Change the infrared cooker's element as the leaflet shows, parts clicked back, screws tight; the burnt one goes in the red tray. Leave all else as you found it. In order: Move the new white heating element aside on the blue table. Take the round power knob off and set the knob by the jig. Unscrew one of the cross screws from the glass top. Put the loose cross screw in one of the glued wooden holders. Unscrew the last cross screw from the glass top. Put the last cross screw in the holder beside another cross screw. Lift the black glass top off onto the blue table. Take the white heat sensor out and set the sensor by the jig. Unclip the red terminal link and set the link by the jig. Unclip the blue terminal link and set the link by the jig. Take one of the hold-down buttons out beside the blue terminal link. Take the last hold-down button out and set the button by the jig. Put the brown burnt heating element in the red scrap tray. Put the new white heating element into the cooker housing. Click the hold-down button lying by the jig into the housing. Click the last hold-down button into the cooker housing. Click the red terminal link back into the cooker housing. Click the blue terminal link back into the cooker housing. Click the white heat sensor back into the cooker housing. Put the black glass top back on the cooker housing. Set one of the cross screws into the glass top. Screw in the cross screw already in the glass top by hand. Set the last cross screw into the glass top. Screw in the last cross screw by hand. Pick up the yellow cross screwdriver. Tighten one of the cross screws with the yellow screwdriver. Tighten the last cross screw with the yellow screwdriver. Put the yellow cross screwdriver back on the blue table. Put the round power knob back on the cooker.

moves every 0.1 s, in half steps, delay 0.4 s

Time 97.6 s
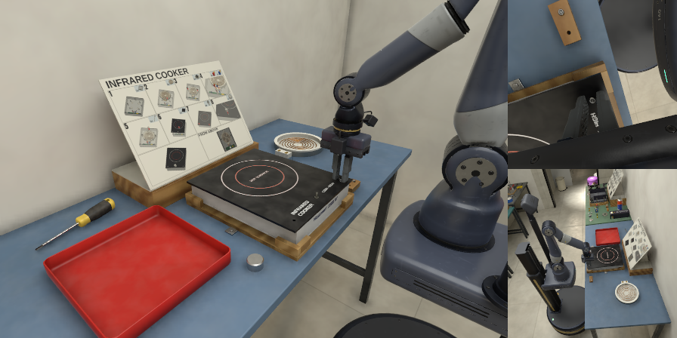C526 R555599432500600500567500426015e605479402

R500500500500604500500
R502498499500606500500
R503500501500606500500
R501500502500606500500
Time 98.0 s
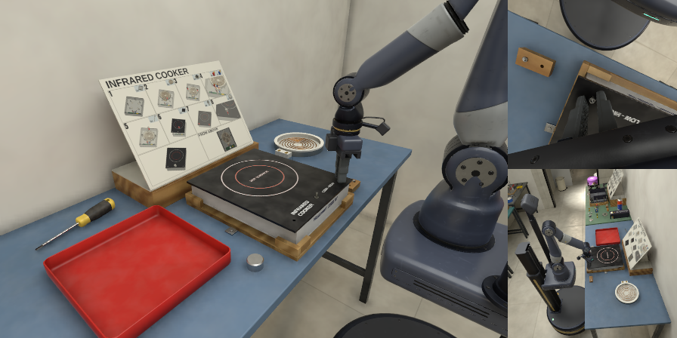C526 R555599432500600500494500400015e605479402

R500500500499598498485
R500498500500560500500
R500500500500522500500
R500500500
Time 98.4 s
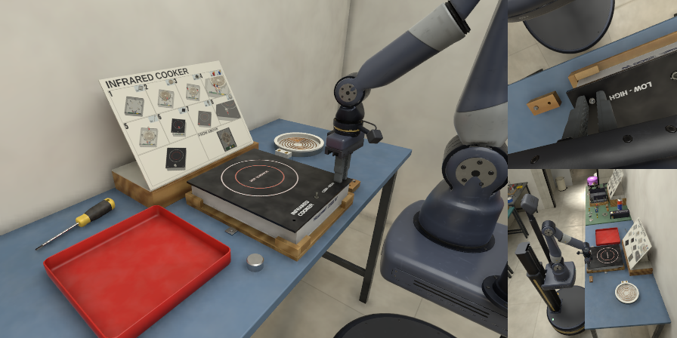C526 R555599432500600500424500435015e605479402

R500500500500492500500
R500500500501454502500
R500500500501414502500
R500500500500398500500
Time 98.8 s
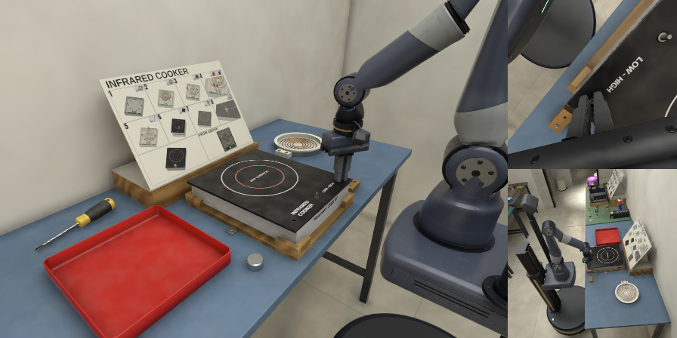C526 R555599432500600500405500467008e605479402

R500500500500394500500
R500500500498394501500
R500500500498396501500
R500500500500394500500
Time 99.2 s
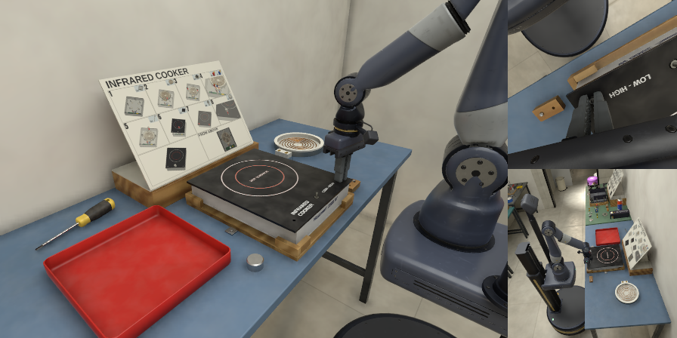C526 R555599432500600500428500430008e605479402

R500500500500396500500
R500500500498396501500
R500500500499394503500
R500500500499394503500
